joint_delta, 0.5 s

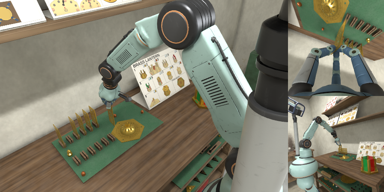R joints -6 26 99 -15 27 -63, 603 37 1037, 41 -7 -91, 16 99 0, 0, tips 0 -9 146, 6 4 146, -5 4 146. Torso joints 312. Base. Camera -61 406 1587, 61 -55 -57, -69 -72 -5

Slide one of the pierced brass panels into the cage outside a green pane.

R630456552581481351522t500521487i477485481m525484479
